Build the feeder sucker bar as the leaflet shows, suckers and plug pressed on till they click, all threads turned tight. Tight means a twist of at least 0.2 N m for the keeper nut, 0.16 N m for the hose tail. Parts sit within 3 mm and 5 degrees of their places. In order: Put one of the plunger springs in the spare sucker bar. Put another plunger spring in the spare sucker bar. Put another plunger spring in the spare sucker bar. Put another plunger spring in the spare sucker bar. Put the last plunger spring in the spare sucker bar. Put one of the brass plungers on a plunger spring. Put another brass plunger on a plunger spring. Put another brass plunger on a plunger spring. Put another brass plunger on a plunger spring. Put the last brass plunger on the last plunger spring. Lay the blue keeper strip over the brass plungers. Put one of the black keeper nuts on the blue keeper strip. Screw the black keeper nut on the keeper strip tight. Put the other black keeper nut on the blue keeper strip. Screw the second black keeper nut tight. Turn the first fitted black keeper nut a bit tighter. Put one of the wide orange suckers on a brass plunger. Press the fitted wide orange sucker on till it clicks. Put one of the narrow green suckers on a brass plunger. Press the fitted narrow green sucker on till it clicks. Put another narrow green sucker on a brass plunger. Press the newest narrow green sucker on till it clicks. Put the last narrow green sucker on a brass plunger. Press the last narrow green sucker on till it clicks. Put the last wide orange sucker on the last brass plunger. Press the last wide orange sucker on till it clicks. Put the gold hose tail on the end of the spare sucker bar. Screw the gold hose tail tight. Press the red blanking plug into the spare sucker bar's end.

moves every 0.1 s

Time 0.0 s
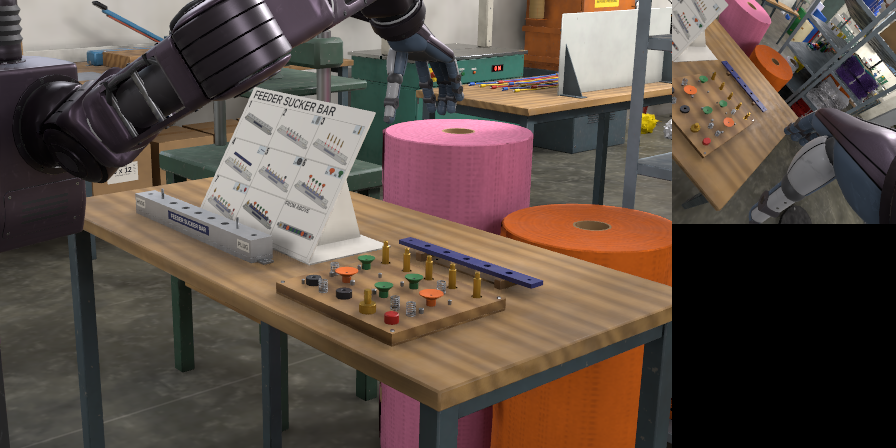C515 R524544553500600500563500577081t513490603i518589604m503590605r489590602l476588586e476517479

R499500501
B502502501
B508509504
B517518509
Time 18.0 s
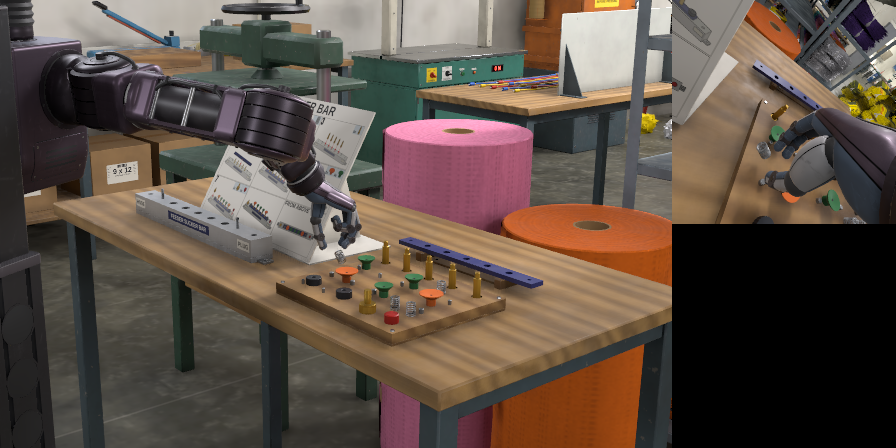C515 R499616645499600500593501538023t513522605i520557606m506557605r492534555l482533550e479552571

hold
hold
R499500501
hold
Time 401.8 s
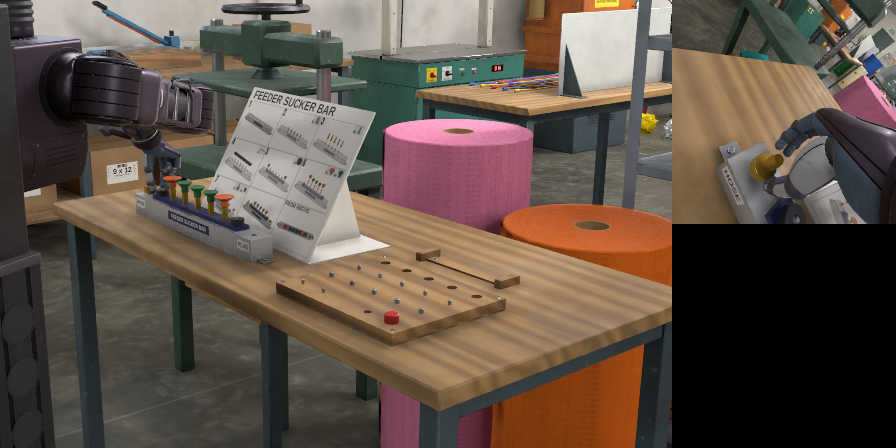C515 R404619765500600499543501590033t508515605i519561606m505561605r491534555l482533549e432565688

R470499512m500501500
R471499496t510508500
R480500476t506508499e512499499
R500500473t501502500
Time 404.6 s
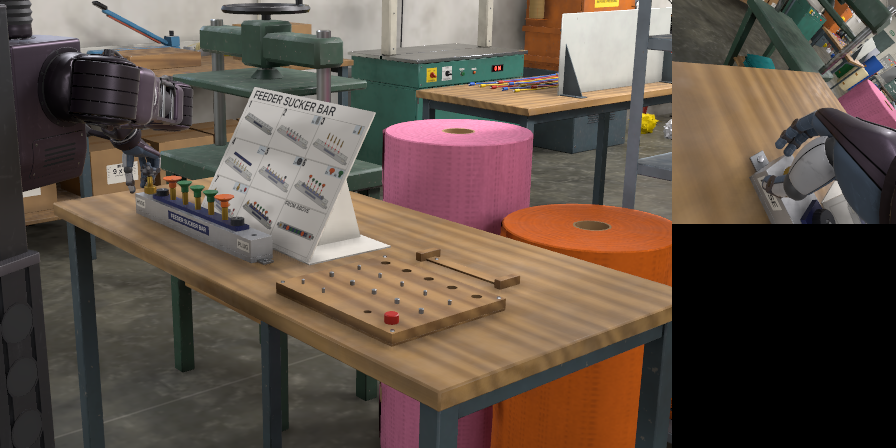C515 R393619764500600500542500591032t514517605i520561605m505561605r491534555l482533549e426565689

R519499482t499500500
R527501495
R529502501m498495499
R517500501m498492499
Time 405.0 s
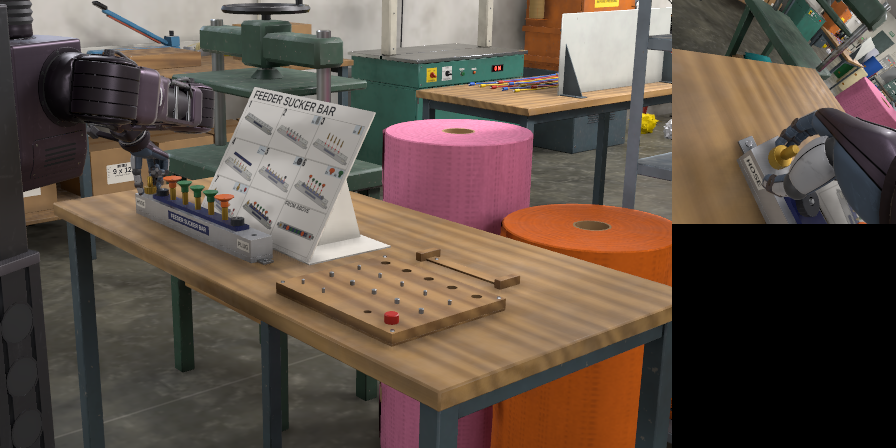C515 R401619761500600500542500591033t513517605i520563605m505563605r491534555l482533550e435565687

hold
Rm500499500
R499500500m500501500
hold
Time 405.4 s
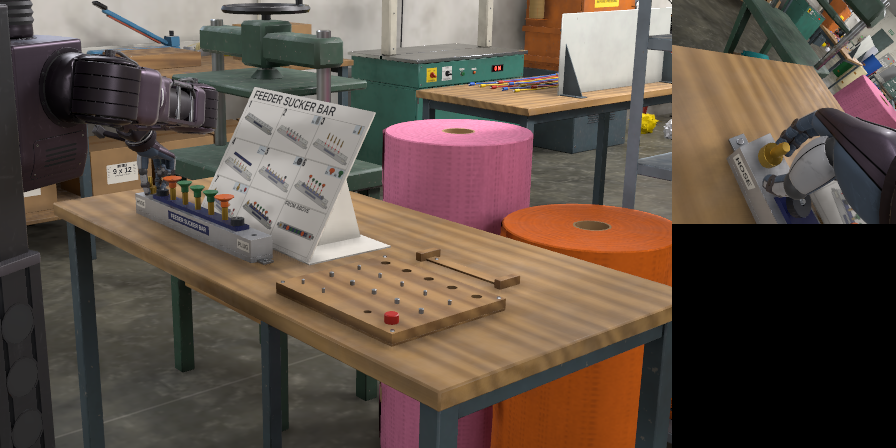C515 R402619761500600500543500590032t513517605i520562605m505561605r491534555l482533550e436565687

hold
hold
R499500498
R499500497
hold
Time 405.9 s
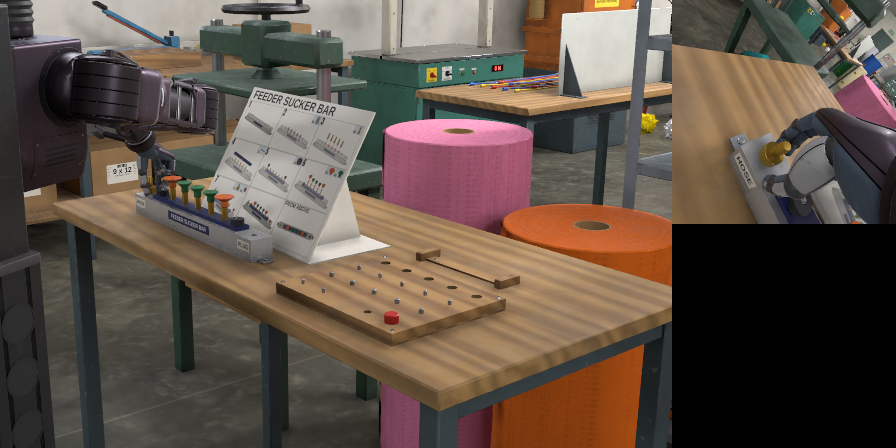C515 R402619760500600500543500591032t513517605i520562605m505562605r491534555l482533550e436565687

R499499499
hold
hold
R510499507
R516499513
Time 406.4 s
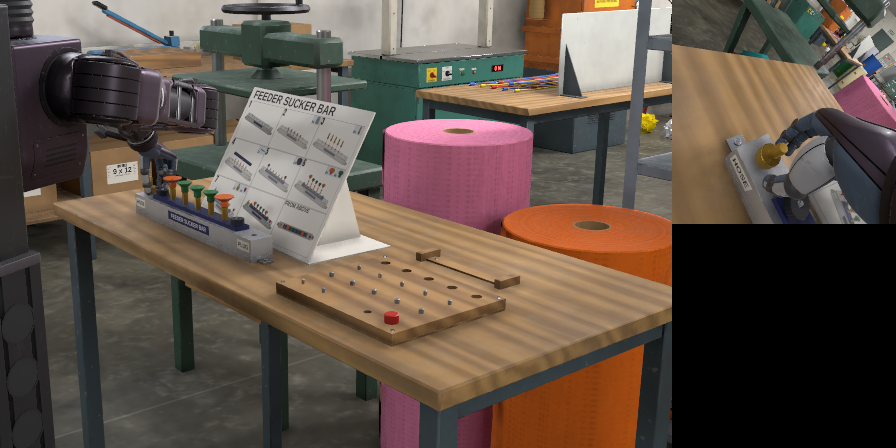C515 R405619762500600500543500590032t513517605i520562605m505562605r491534555l482533550e436565687

R504499514
R483499511
R471499512
R469499511
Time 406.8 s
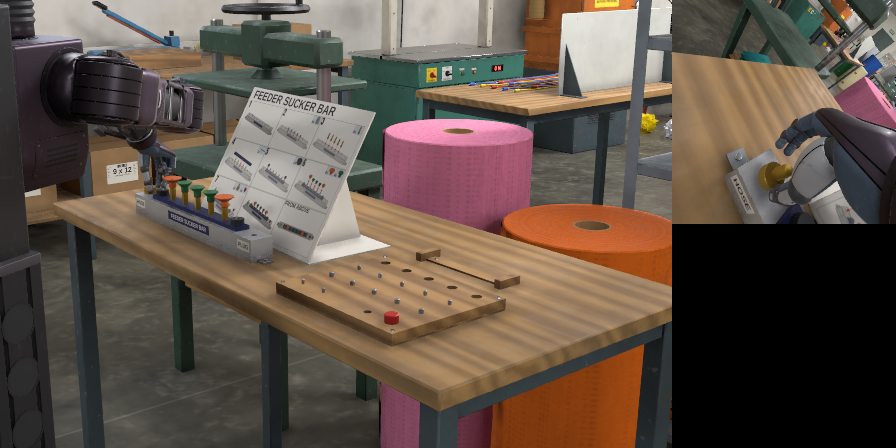C515 R400619767500600499543501590041t503508604i520562605m505562605r491534555l482533550e428565688

R470499496t512507500e485497503
R479500477t510510499
R500500473t502503500
R519499480t499500500
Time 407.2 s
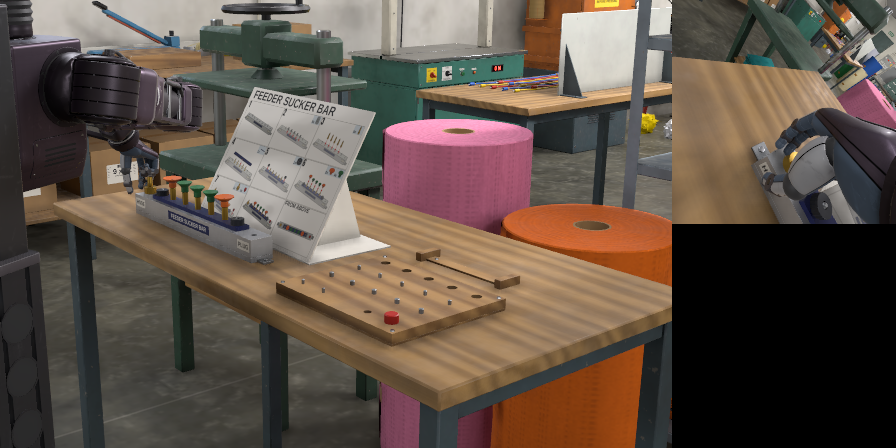C515 R394619761499600501542500591033t515518604i520562605m506565606r491534556l482533550e429565688

R528500484
R532501485m498493499
R528501501m498489498
R520500520i498490499m500495499
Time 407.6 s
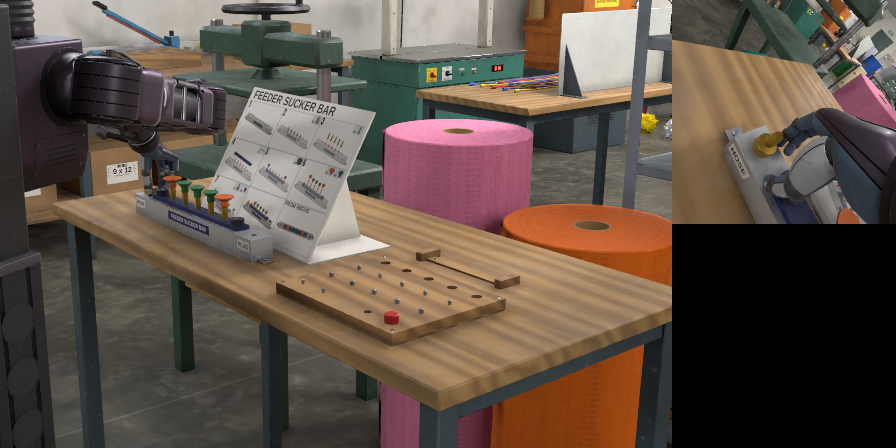C515 R406619759499600500542500591032t513517604i520563605m505561605r491534555l482533550e439565686

R500499525i499496500m500499500
R481500518i500499500m500501500
R471500514i500501500
R469499512i500501500m500501500
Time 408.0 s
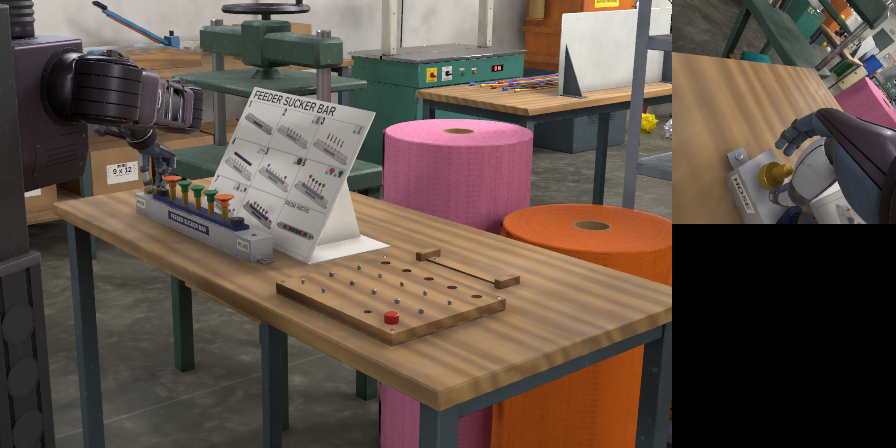C515 R402619766500600499543501590037t502511603i520561605m505561605r491534555l482533550e428565688

R471499496t513507501e485498503
R479501477t509510500e511499499
R500500473t502503500e528499496
R519499480t499500500
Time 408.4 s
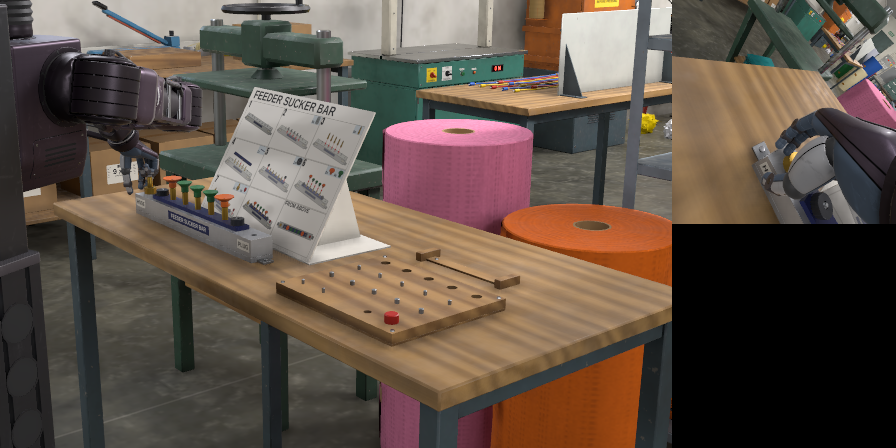C515 R394619761499600500542500591032t515518604i520561605m507564606r491534556l482533550e428565689

R528500484t498499500
R532501485
R529501501t499499500m498489498
R521500520i498490499m499495499
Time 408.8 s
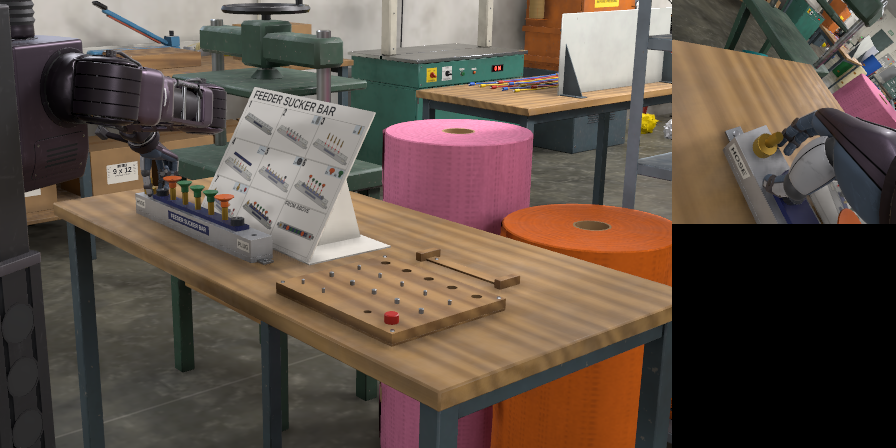C515 R406619759499600500542500591032t514517604i520563605m505561605r491534555l482533550e439565686

R500499525i499496500m500499500
R481500518i500499500
R471500514i500501500
R470499512m500501500
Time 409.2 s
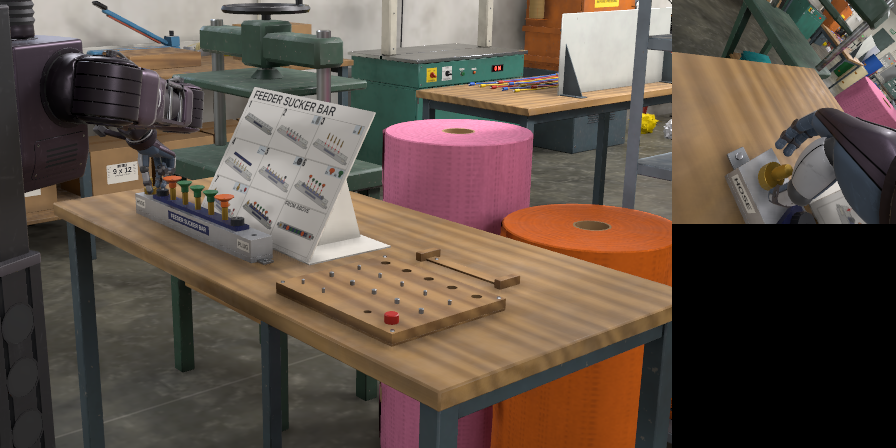C515 R400619766499600499542501591040t504508604i520561605m505561605r491534555l482533550e428565688

R471499496t512508501e485497503
R480500477t508509500
R500500472t502503500
R519499481t499500500
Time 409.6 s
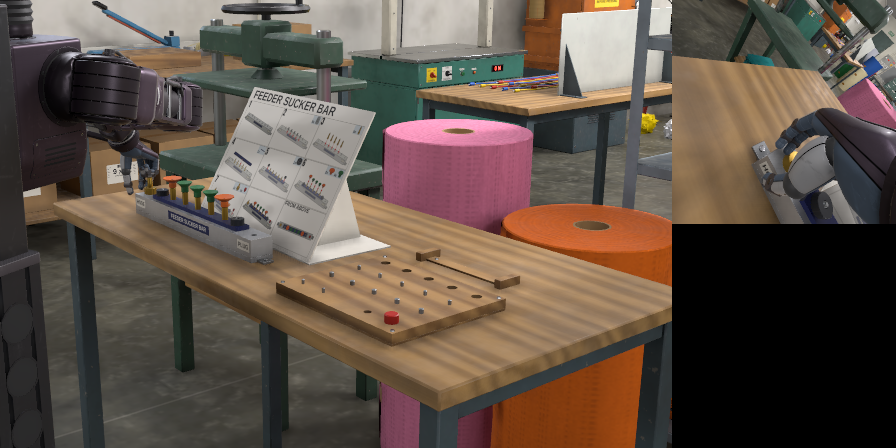C515 R394619760499600500542500591033t514518604i520562605m507565606r491534555l482533550e429565688

R528500485
R532501485m498493499
R528500500m498489499
R520500520i498490500
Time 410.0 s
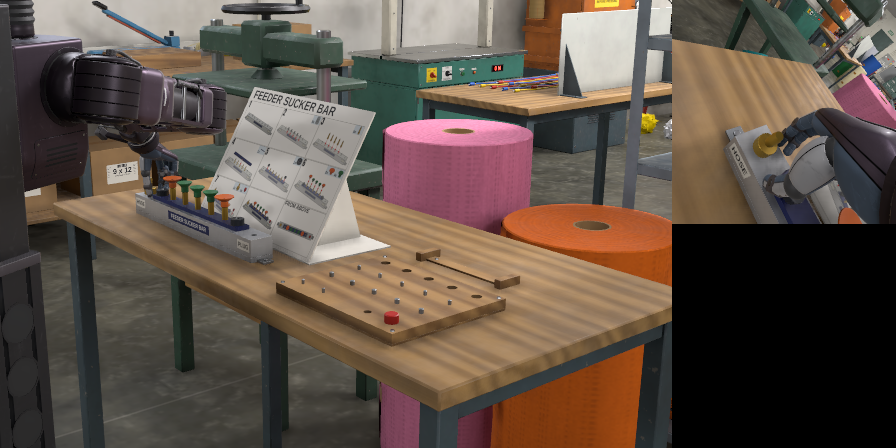C515 R405619759499600500542500591032t514517605i520563605m505561605r491534555l482533550e439565686

R500500526i499496500m500499500
R481501518i500499500m500501500
R472499514m500502500
R470499512i500501500
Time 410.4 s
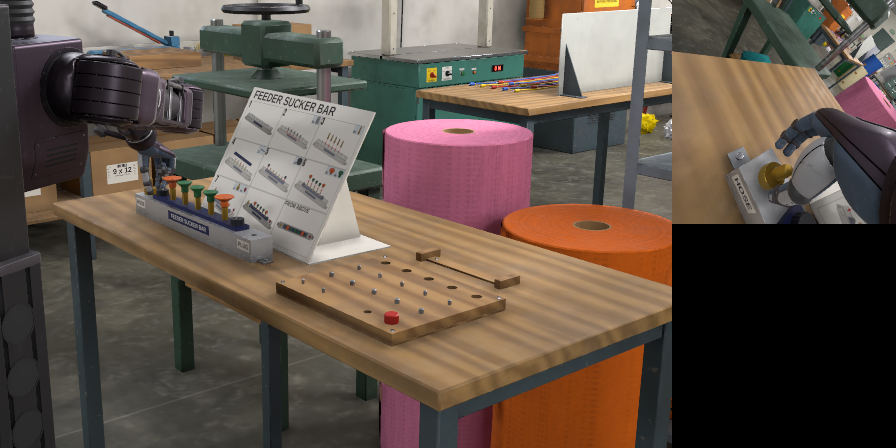C515 R400620767500600499543501590041t503508604i520561605m505561605r491534555l482533550e428565688

R471499496t512508500e485496504
R479500477t509510500
R500499473t502503500
R519499480t499500500
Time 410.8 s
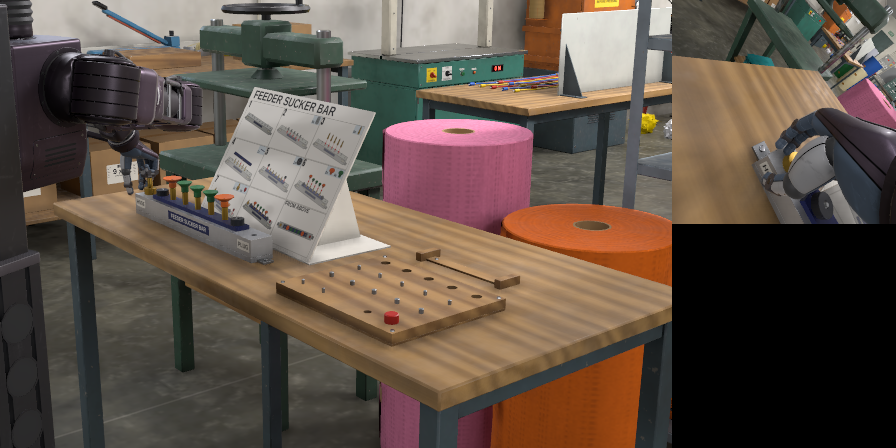C515 R394619761500600500542500591031t515518604i520561605m505562605r491534555l482533550e429564689

R528500484
R534501485m497496499
R536501502m494489498
R533501519m496483497
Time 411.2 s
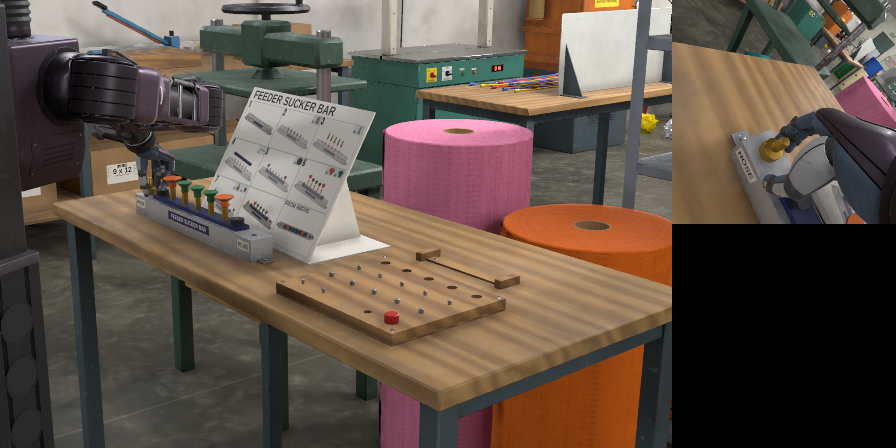C515 R405620760500600500542500591034t513517604i521564606m505563605r491534555l482533550e439565686

R507499522i496494499m499493498
R481499517i499498500m500500501
R469500515
R470499513
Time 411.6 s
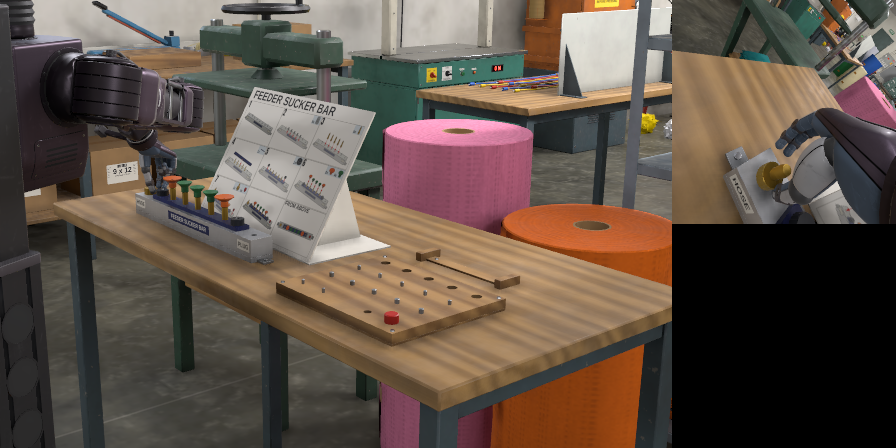C515 R401620767500600499543501590036t497513602i519561605m505561605r491534555l482533550e429565688

R470499495t514503501e485498503
R472498477t522507503e510496499
R497500474
R519499484t501502500
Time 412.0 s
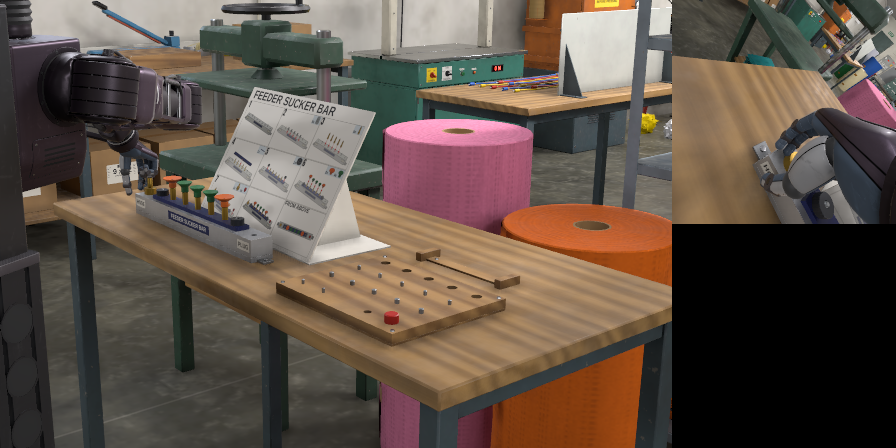C515 R394619760499600501542500591032t516517605i519561605m507563606r491534555l482533550e429564689

R527500495t497500500
R530501502m498498499
R525501501i500501500
R510499499m498497499
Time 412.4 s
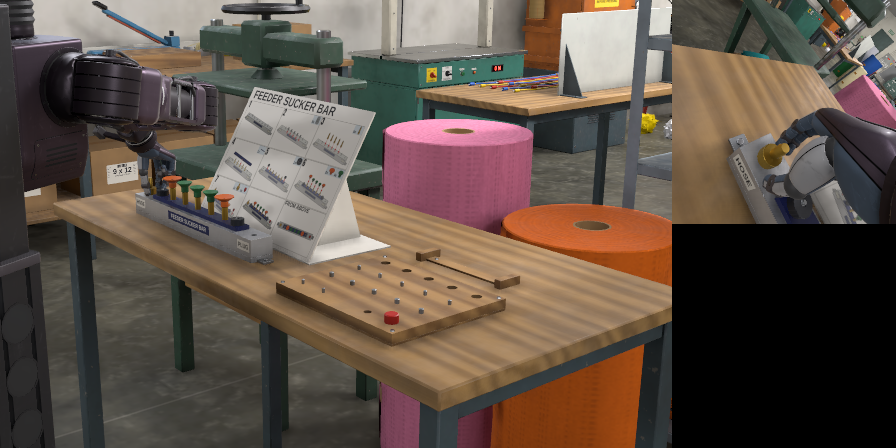C515 R403620761499600500542500591032t513517605i520562605m506562605r491534555l482533550e435564687

Rm499500500
hold
hold
hold
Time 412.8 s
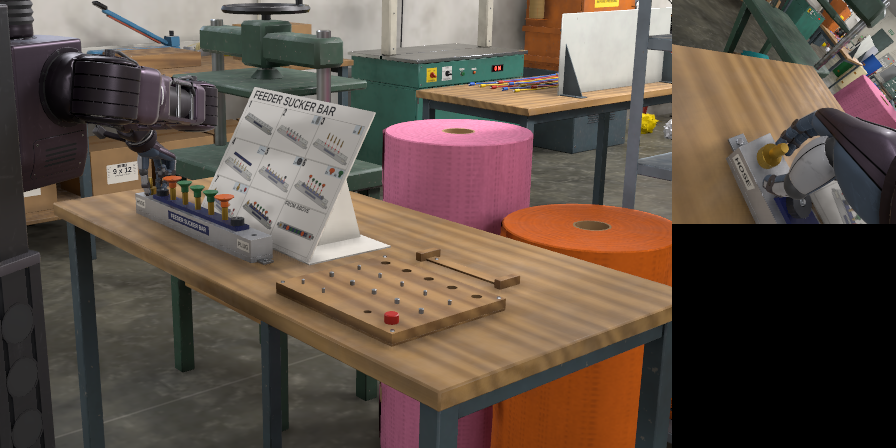C515 R403620761500600500543500590032t513517605i520562605m505562605r491534555l482533550e436564687

R509500506
R514501512
R502501513
R482500510
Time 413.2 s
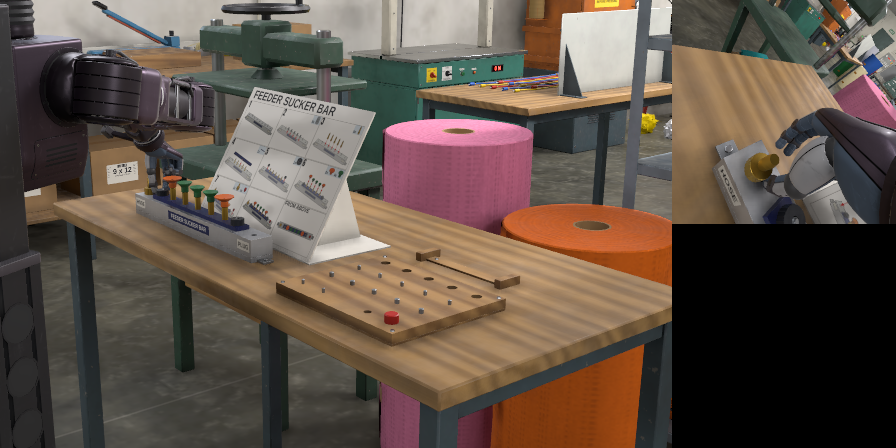C515 R406620764500600500543501590032t512517605i520562605m505562605r491534555l482533550e434565687

R471499512
R469498512t507500500
R469498496t514502501
R472498478t522509502e509498499
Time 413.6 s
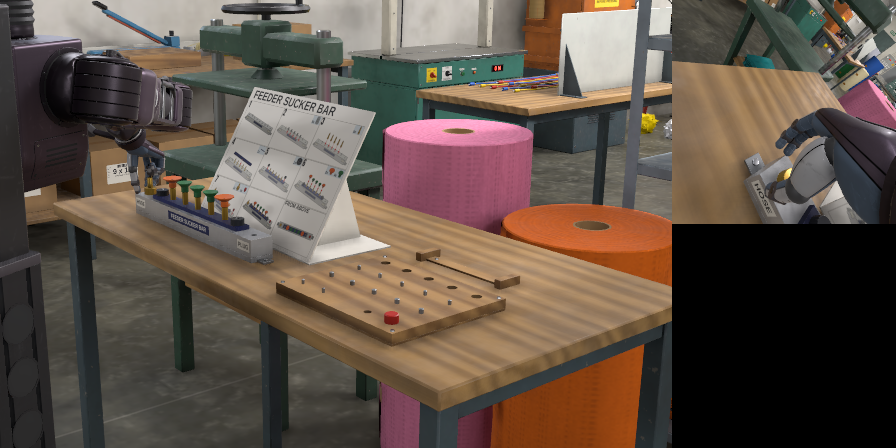C515 R394620765500600500542500591035t511514605i520562605m505562605r491534555l482533550e423565689

R497500474t509506500
R520500481t500502500
R529501484t497500500
R533501485
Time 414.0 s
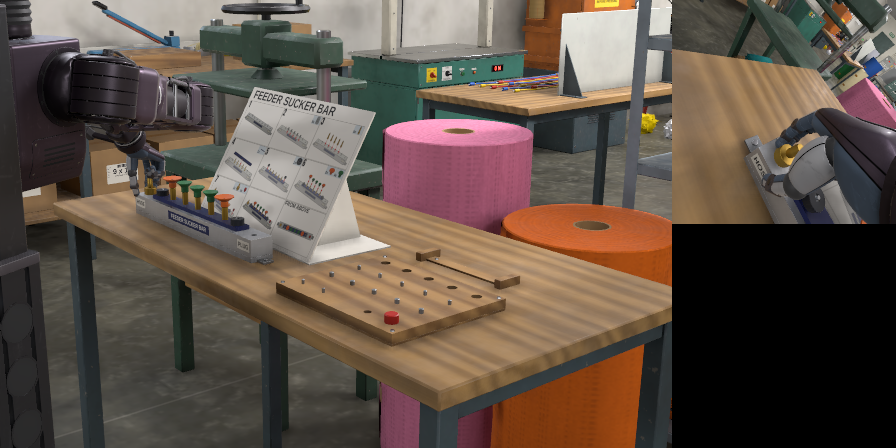C515 R398620759499600501541500591039t514517604i522566606m507572607r491534555l482533550e434565687

R531500501i500499500m497489498
R525500519i496491499m499490498
R501499525m500498499
R480500518i500499500m500501500
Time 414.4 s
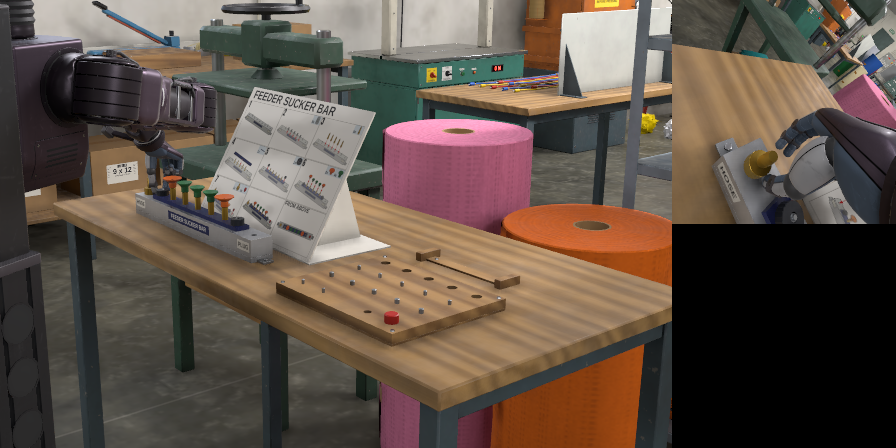C515 R405620765500600499543501590032t511516604i519561605m505560605r491534555l482533550e435565687

R471499514
R470499512
R469499496t515504501e484497503
R472499478t520509501e507497500
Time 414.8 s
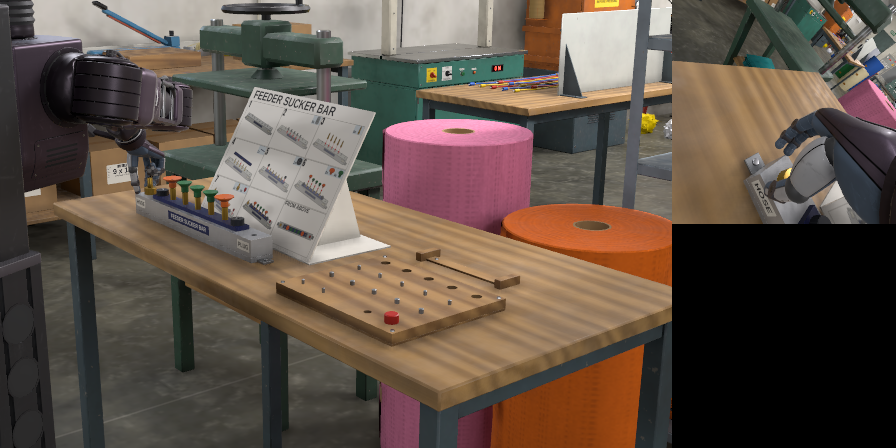C515 R394620765500600500542500591034t512515604i520561605m505562605r491534555l482533550e423565689

R497500474t507506500
R520499483t500501500
R528501495t497499500
R528501502m498497500
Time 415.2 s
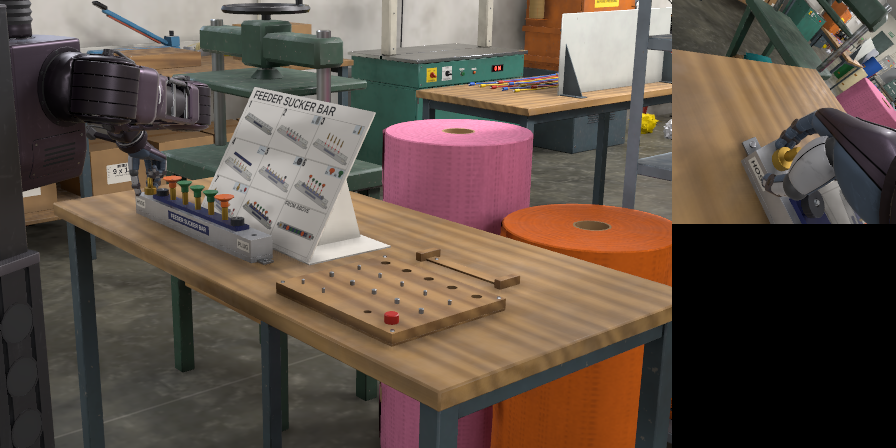C515 R398620761500600500542500591034t514518604i520562605m507567606r491534555l482533550e433564688

R516500501m498493499
R506499500m499498500
hold
Rm500501500
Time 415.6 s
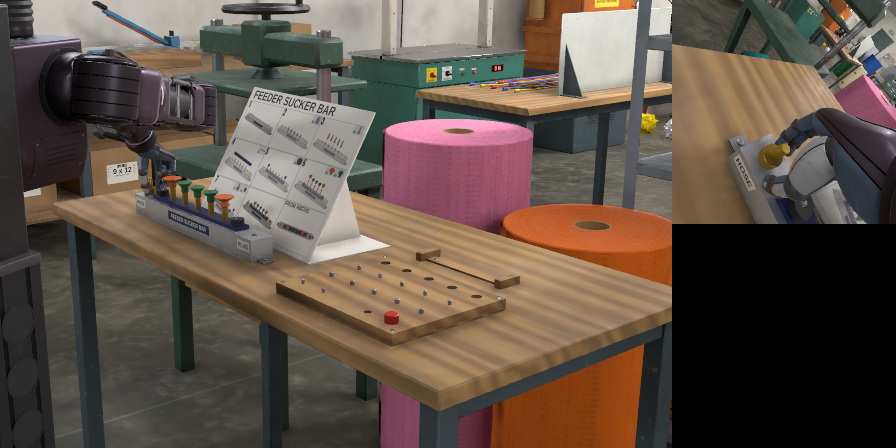C515 R402620761500600500543500590032t513517604i520562605m505561605r491534555l482533550e435564687

hold
R497499501500496500500
R492498503500488501500
R491498504500482502500
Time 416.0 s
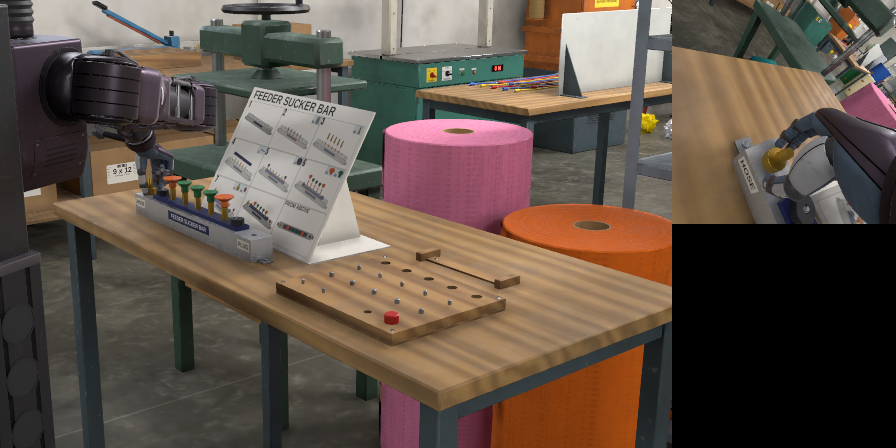C515 R401620762499600500533501594032t513517604i520562605m505562605r491534555l482533550e435564687

R495498502500480502500e511506495
R499499500501480503500
R500499499501479503500
R500500499500479503500
